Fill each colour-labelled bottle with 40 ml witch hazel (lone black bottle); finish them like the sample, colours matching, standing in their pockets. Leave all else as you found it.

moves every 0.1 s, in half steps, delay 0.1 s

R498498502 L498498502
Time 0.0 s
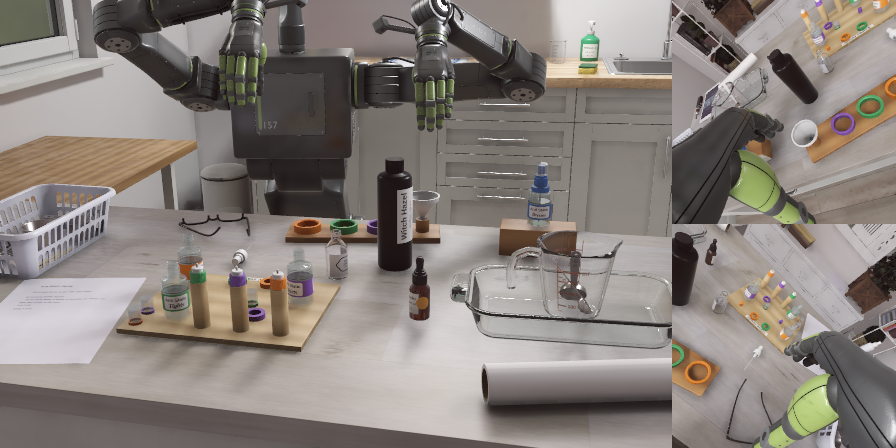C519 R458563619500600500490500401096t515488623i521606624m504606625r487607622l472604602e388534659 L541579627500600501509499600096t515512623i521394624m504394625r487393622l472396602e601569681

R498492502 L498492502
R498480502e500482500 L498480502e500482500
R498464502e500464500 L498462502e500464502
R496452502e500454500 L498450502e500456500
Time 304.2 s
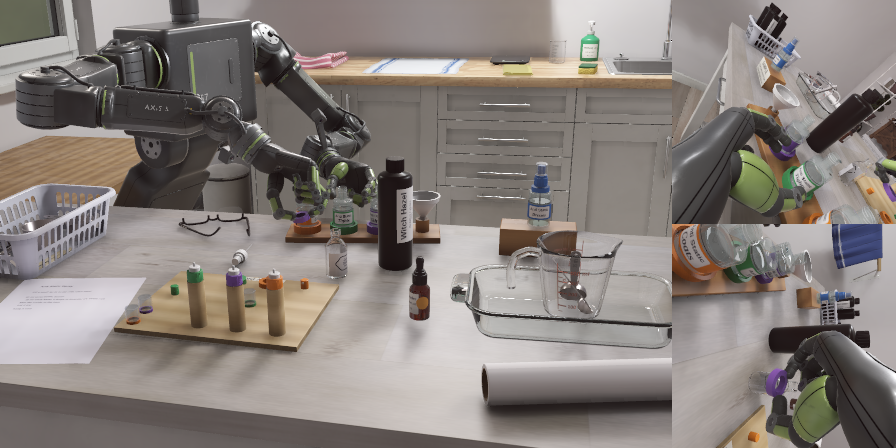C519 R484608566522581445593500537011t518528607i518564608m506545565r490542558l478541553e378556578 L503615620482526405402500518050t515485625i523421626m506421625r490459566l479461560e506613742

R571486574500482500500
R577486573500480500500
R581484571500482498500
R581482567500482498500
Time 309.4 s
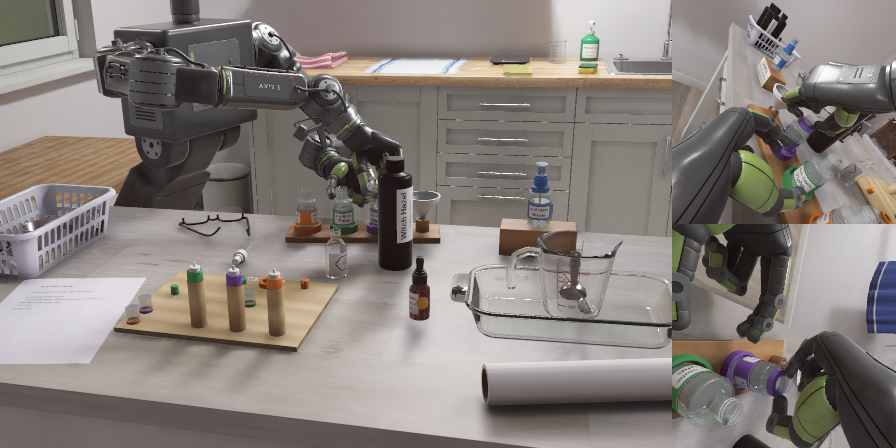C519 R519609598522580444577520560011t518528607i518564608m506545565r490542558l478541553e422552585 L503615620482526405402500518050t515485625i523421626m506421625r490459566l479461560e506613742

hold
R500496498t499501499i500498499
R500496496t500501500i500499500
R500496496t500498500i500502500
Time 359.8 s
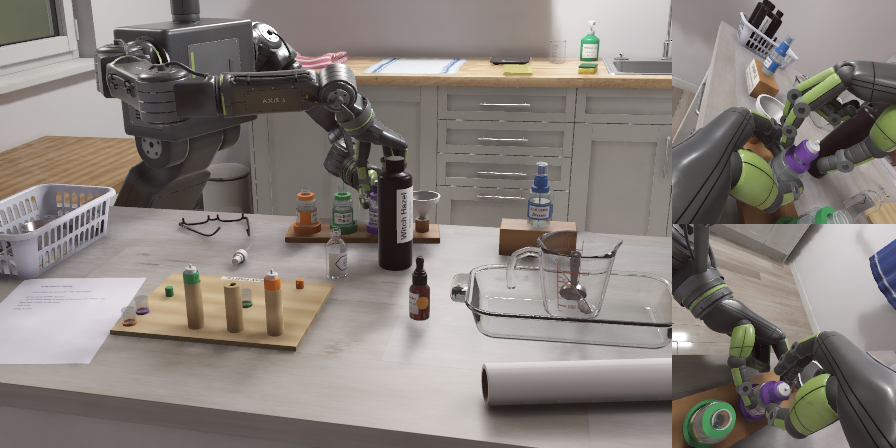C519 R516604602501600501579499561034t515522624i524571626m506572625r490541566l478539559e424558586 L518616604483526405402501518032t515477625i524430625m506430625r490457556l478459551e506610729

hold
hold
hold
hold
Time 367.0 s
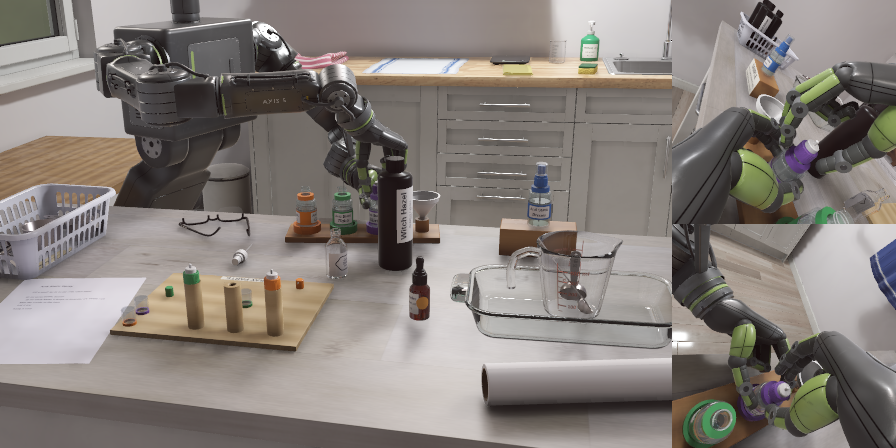C519 R516604602501600500579499561035t515522625i523572625m506571626r490540566l479539560e424558586 L518616604483526405402501518032t515477625i524430625m506430625r490457556l478459551e506610729

Rt500506500i500495500m500495500
R500498502500502500500t500506500i500495500m500494500
Rt500506500i500495500m500494500
R498498502t500505500i500495500m500494500
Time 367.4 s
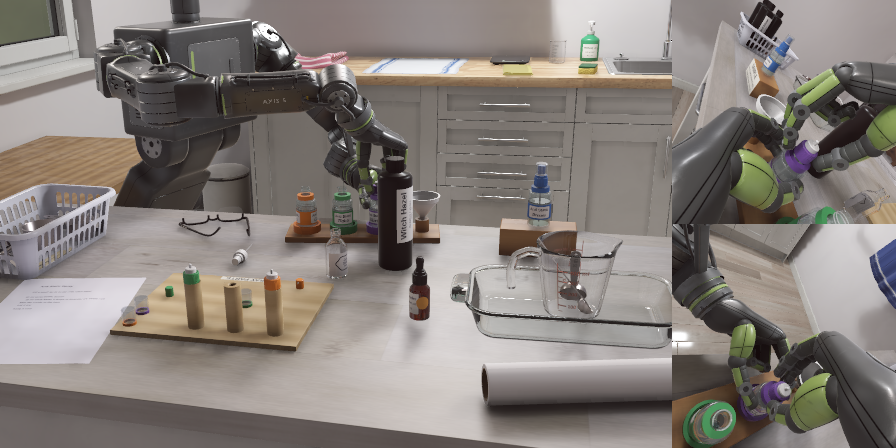C519 R517604602501600501580499561025t515527625i523567625m506567626r490540566l479539560e424558586 L518616604483526405402501518032t515477625i524430625m506430625r490457556l478459551e506610729

R498498502500502500500t500500499i500495500m500494500
Ri500495500m500494500
R498498502500504500500i500495500m500499500
R498498502500514500500i500495500m500501499
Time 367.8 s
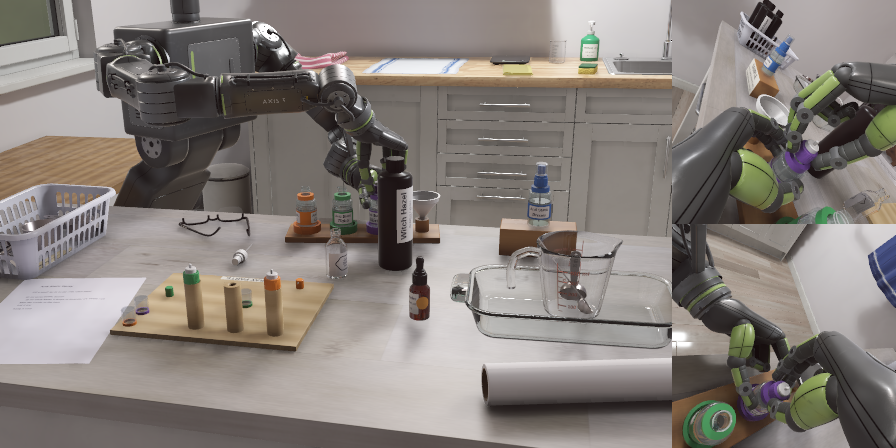C519 R517605602501600501580499560018t515528624i523561626m506561626r490540566l479539560e424558586 L518616605483526405402501518032t515477625i524430625m506430625r490457556l478459551e506610729

R498498502498528500500i500494500
R496498502498550500500t501505499i500497499m500496498
R496498502500566500500t502516496i499493497m499490497r500500497l500501498
R498498502500572500500t503525492i498489495m499486495l501500497
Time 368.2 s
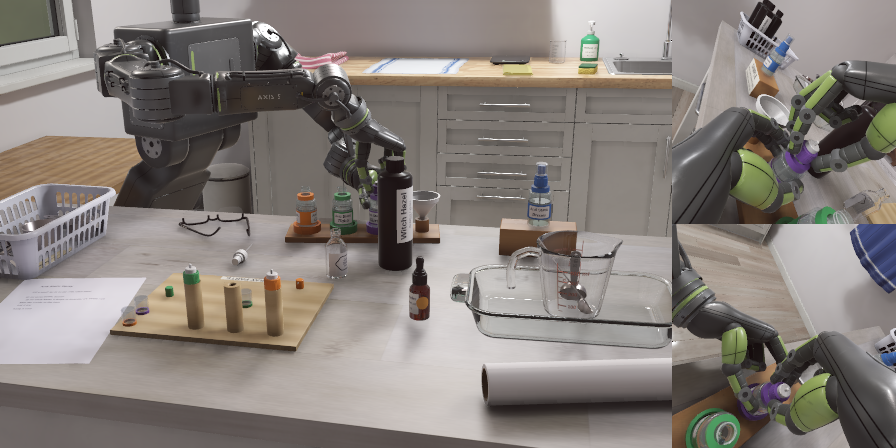C519 R517605602500600500591500540017t514527624i524557626m506561625r490540566l479539560e421556584 L518616604483526405402501518032t516477625i524430625m506430625r490457556l478459551e506610729

R498498502500574500500t503527491i497488495m499485494r500500497l501500497
R498498502500576500500t502522493i498491496m500487494r500500497l501501497e511488505
R500498502500572500500t502522492i498490496m500486493r500500497l501500497
R500498502500564500500t503524490i498489495m499484492r500500497l500500498
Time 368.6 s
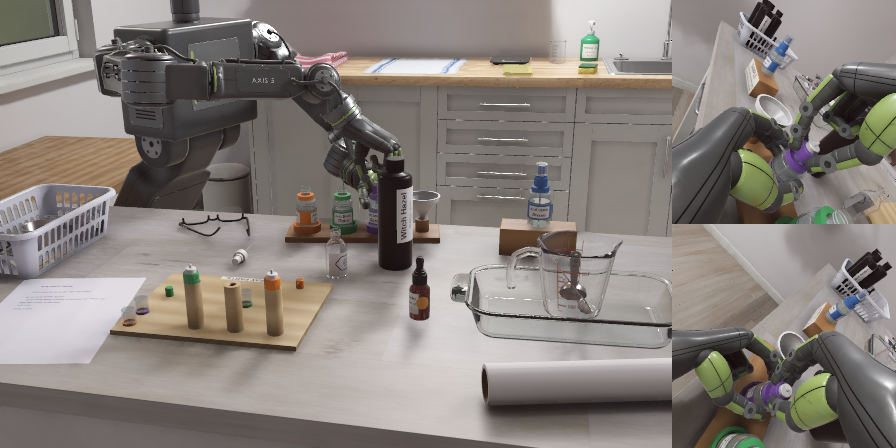C519 R516605602500600500599500487012t515531624i523556625m506561626r490540563l479539557e419551584 L517615604482526405402501518032t515477625i524430625m506430625r490457556l478459551e506610729

R499498504500550500500t503528489i497488495m498483492r500500497l500500498
R499498504500538500500t503527489l500500498
R498498502500532500500r500501497l500501498
R498498502500530502500m500483491l500501498
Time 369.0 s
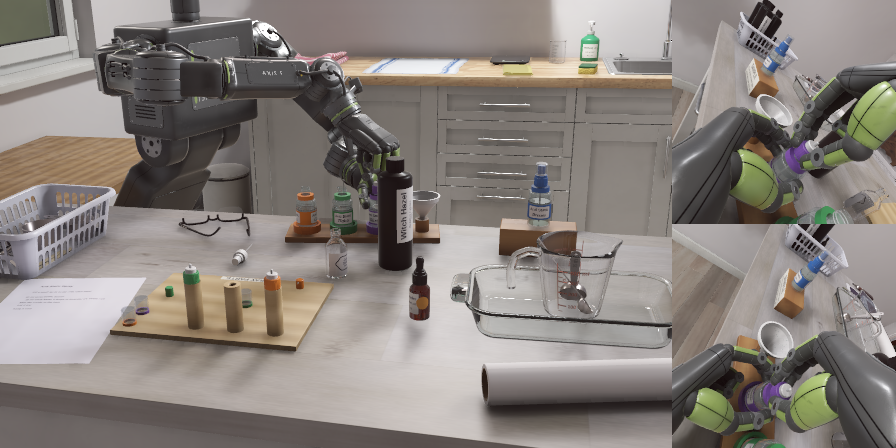C519 R517605602501600500587499450012t515531624i524556625m505561626r490540559l479540554e424550586 L518615604482526405402501518032t515477625i524431625m506430625r490457556l478459551e505610729

R498498502500530502500e522492513
R498498502500530500500
R499498504500530500500r500501499l500501499
R498498502500530502500
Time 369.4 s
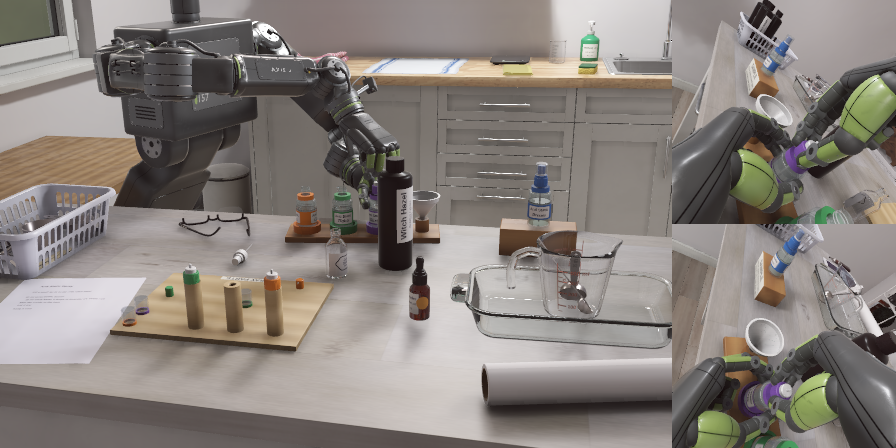C519 R517605602501600500575499434011t515531624i524556625m505560625r490541557l478541552e428549588 L518616604483526405402501518032t515477625i525431625m506430625r490457556l478459551e506610729

R498498502500530502500
R496498502500528500500r499502499
R496498502500528500500
R498498502500530502500e525494519
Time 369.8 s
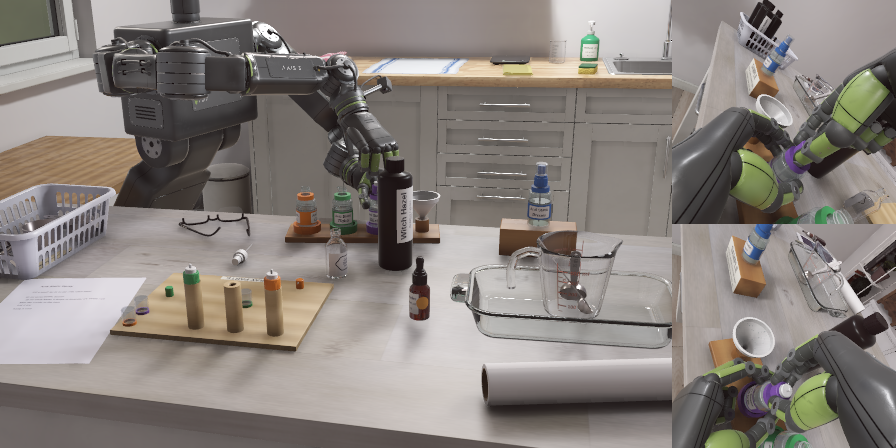C519 R517605602501600499558499419011t515531624i524556625m505560625r490541556l478542551e432549591 L518615605483526405402501518032t515477625i525431625m506430625r490457556l478459551e506610729

R499498504500530502500
R499498504500530500500
R496498502500530500500t501526489m500483491
R496498502500530500500e523490521
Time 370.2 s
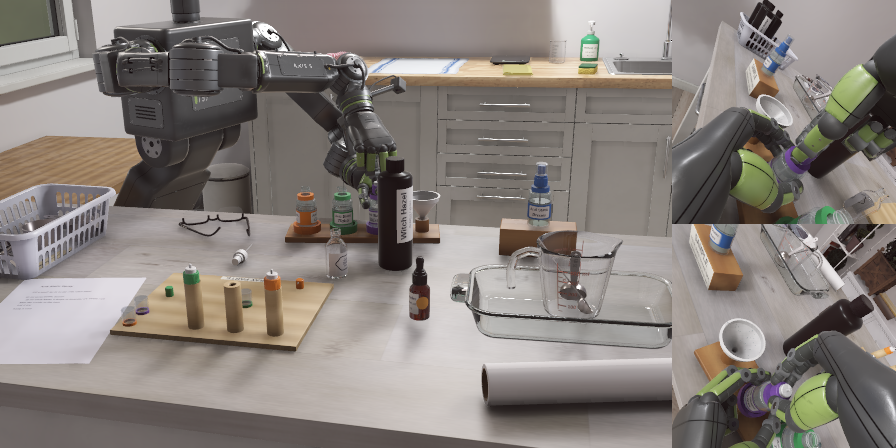C519 R517605602500600499536499407011t516531624i524556625m505560625r490543556l478542551e437548595 L518615605483526405402501518032t515477625i525431625m506430625r490457556l478459551e506610729

R498498502502530502500
R499498504502530502500
R499498504500530500500
R496498502500530500500
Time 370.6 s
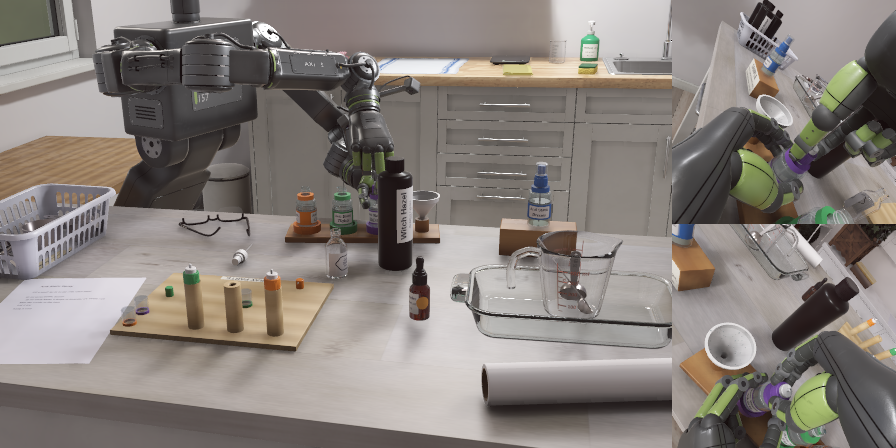C519 R517605602500600499514499401012t515531624i524556625m506561625r490543556l478542551e442547600 L518615605483526405402501518032t515477625i525431625m506430625r490457556l478459551e506610729

R496498502500530502500
R499498504502530502500
R499498504502530500500
R496498502500530500500
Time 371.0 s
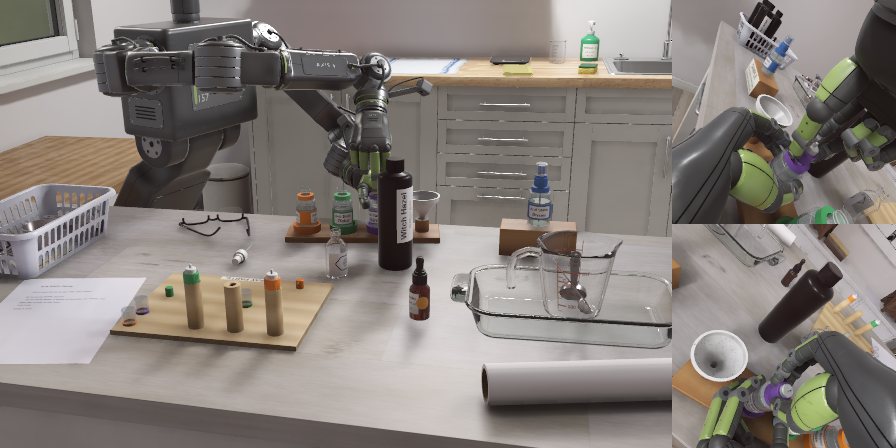C519 R517605602500600499491499400012t513531623i523555625m506561626r490543556l478542551e447549604 L518615605482526405402501518032t515477625i525431625m506430625r490457556l478459551e506610729

R496498502500528500500t506526489m499480490
R497498504502526500500
R499498504502518500500
R499498504502512502500t508527490i498491496m495481491
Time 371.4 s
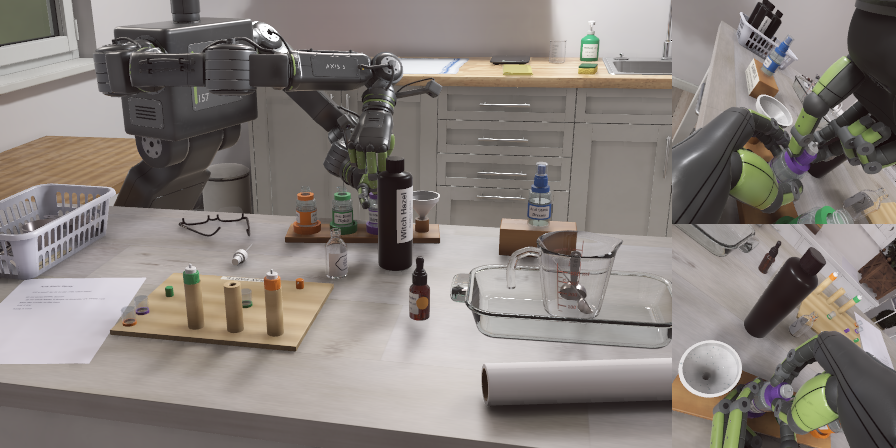C519 R517605602500600499470499404012t511531623i524554624m510561625r490543556l478542551e450551608 L518615605482526405402501519032t515478625i525431625m506430625r490457556l478459551e506610729

R497498504502510502500t510528489
R497498504502510500500
R499498504502510500500t511528489m496480489
R499498504502510500500
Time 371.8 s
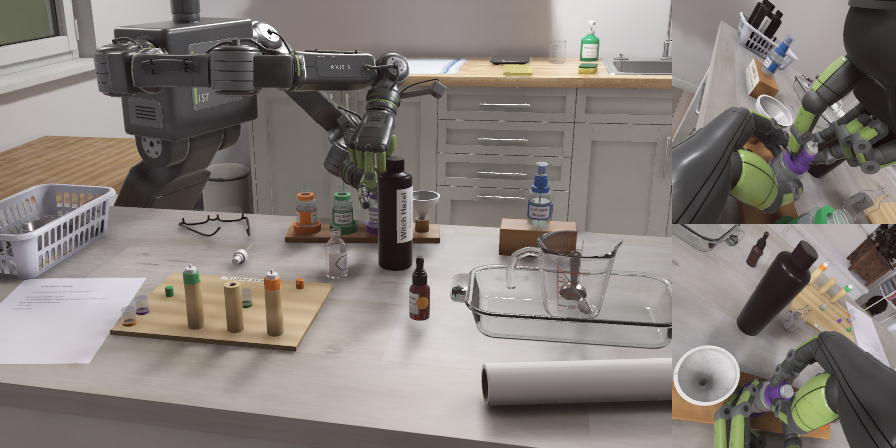C519 R517605602500600499462499407011t511531623i524554624m508562626r490543556l478542551e452551611 L518615605482526405402501519032t515477625i525431625m506430625r490457556l478459551e506610729

R498498502502512500500
R496498502502512500500
R496498500500496500500i496488495m505484492 L498498500500500500500
hold
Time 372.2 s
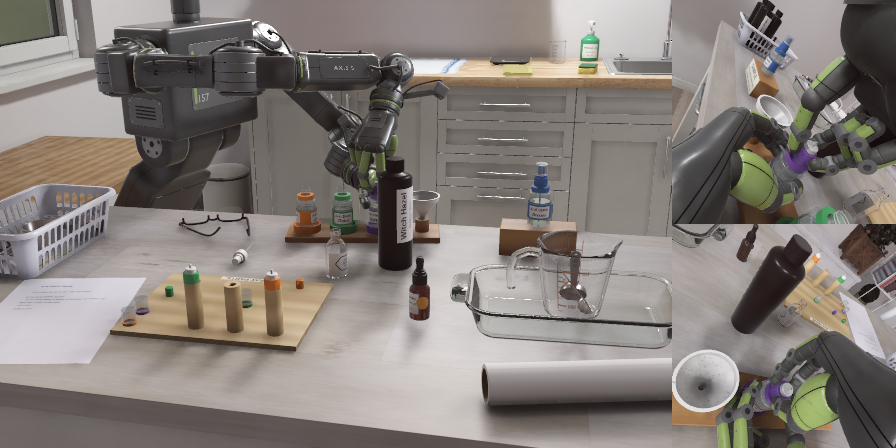C519 R517605602500600500455499411009t512532623i525555625m500558624r490543556l478542551e453552613 L518615605482526405402501519032t515477625i525431625m506430625r490457556l478459551e506610729

hold
hold
R498498502 L498498502t504475493i498514497m500511497
Lt502475493
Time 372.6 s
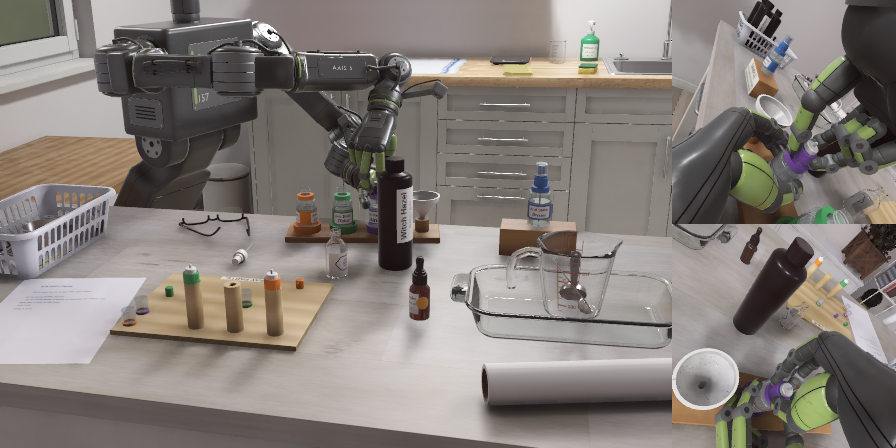C519 R517605602500600499459499409010t513532623i523556625m501559625r490543556l478542551e453552612 L518615605482526405402501519032t515477625i525431625m506430625r490457556l478459551e506610729

Rt509526489m504482490
hold
hold
Rt507527489i497486494m498483492
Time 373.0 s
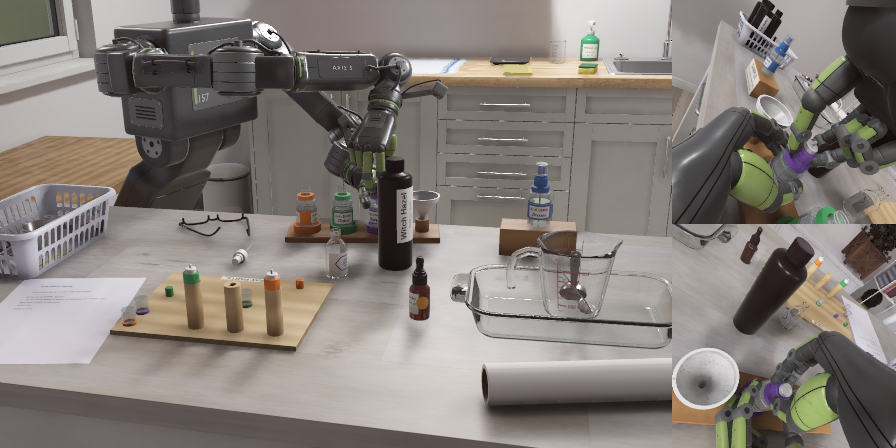C519 R517605602500600499459499409012t514531623i524556625m507560625r490543556l478542551e453552612 L518615605482526405402501519032t515477624i525430626m507430625r490457556l478459551e506610729

Li498515496m499512496
hold
hold
hold
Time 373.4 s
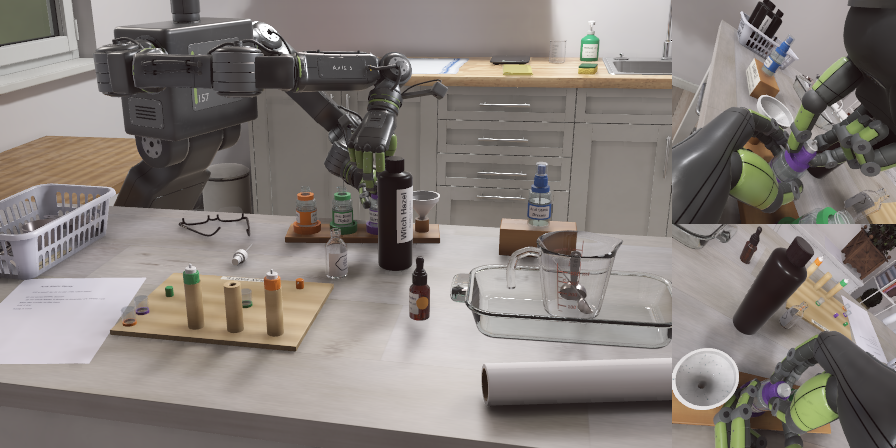C519 R517605602500600499458499409012t515530624i524557625m506559625r490543556l478542551e453552612 L518615605482526405402500519032t515477624i525430626m506430625r490457556l478459551e506610729

hold
hold
hold
hold
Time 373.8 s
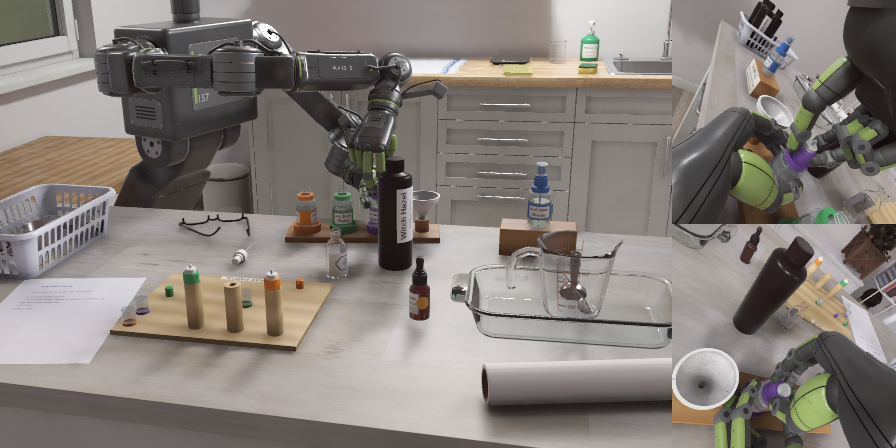C519 R517605602500600499459499409012t515530624i524557625m506559625r490543556l478542551e453552612 L518615605482526405402500519032t515477624i525430626m506430625r490457556l478459551e506610729

hold
hold
hold
hold
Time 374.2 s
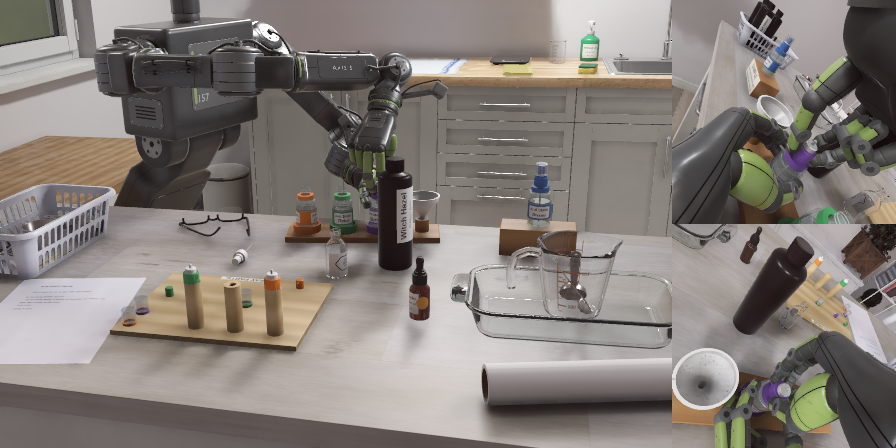C519 R517605602500600499459499409012t515530624i524557625m506559625r490543556l478542551e453552612 L518615605482526405402500519032t515477624i525430626m506430625r490457556l478459551e506610729

hold
hold
hold
hold
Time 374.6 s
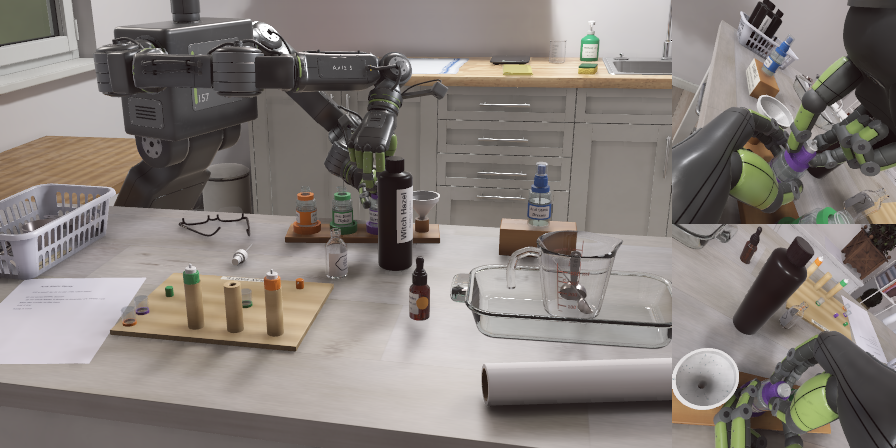C519 R517605602500600499459499409012t515530624i524557625m506559625r490543556l478542551e453552612 L518615605482526405402500519032t515477624i525430626m506430625r490457556l478459551e506610729

hold
hold
hold
hold
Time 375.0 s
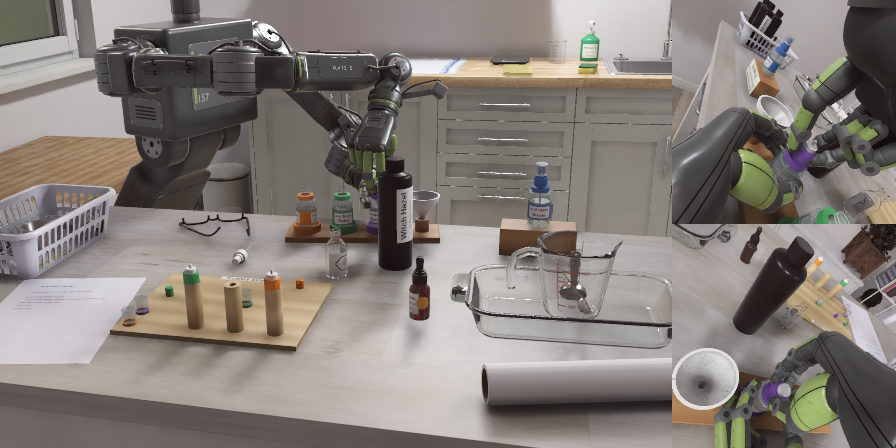C519 R517605602500600499459499409012t515530624i524557625m506559625r490543556l478542551e453552612 L518615605482526405402500519032t515477624i525430626m506430625r490457556l478459551e506610729

Rt507528489i496484493m499484491
hold
hold
hold
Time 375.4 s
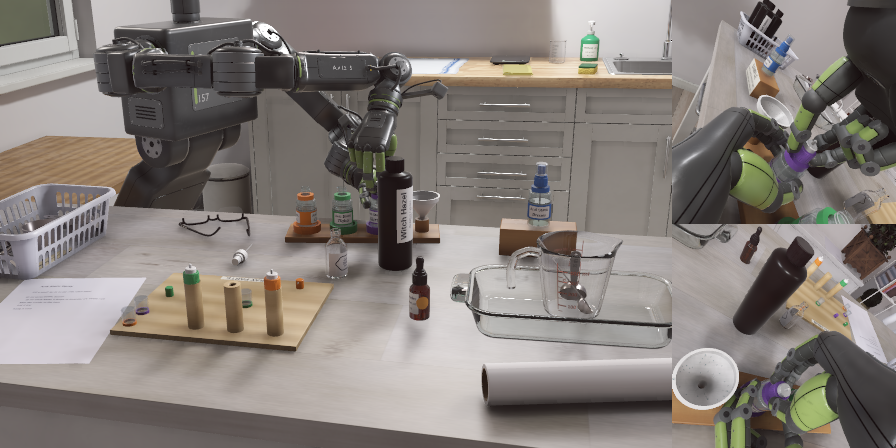C519 R517605602500600499459499409012t515530624i524557625m506559625r490543556l478542551e453552612 L518615605482526405402500519032t515477624i525430626m506430625r490457556l478459551e506610729

hold
hold
hold
hold
